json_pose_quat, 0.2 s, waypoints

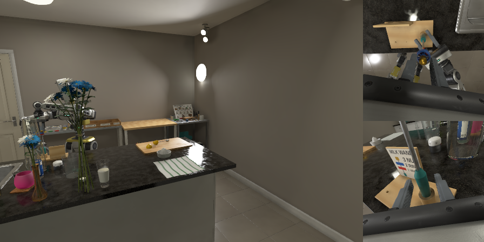R 554 103 72, 32 91 -24, 94 -33 0, 45. L 553 98 254, -1 0 -100, 33 -95 0, 27. Base. Camera 1918 1492 608, -97 -15 -18, -15 99 -1
{"right": {"position": [0.554, 0.103, 0.072], "rotation": [0.356, -0.645, -0.454, -0.501], "gripper": 0.045}, "left": {"position": [0.553, 0.098, 0.254], "rotation": [0.002, 0.986, 0.165, -0.004], "gripper": 0.027}, "base": [0.000, 0.000, 0.000]}

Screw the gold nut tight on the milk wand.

{"right": {"position": [0.554, 0.103, 0.073], "gripper": 0.005}, "left": {"rotation": [0.005, 0.986, 0.165, -0.001], "gripper": 0.000}}
